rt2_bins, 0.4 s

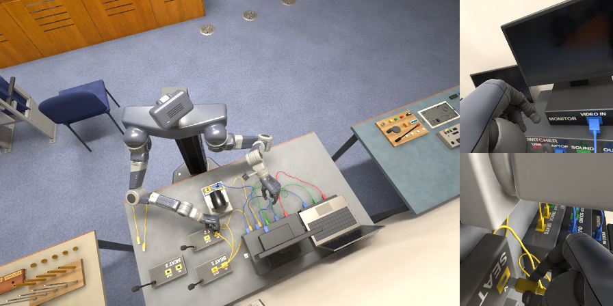R 524 187 81, 74 27 -61, -34 94 0, 4, tips 15 32 124, 16 57 125, 7 45 63, -10 43 56, -22 42 51. L 412 471 315, 47 2 -88, -61 -72 -34, 16, tips 15 -25 124, 16 -69 125, 6 -43 74, -10 -40 66, -22 -39 59. Base. Camera 687 261 1477, -43 2 -90, 4 100 0

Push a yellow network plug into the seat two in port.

0 128 129 121 129 127 127 255 128 128 128 128 128 128 128 128 128 128 128 128 128 128 128 128 128 128 128 128 128 210 128 128 128 128 128 128 128 128 128 128 128 128 128 128 128 128 128 128
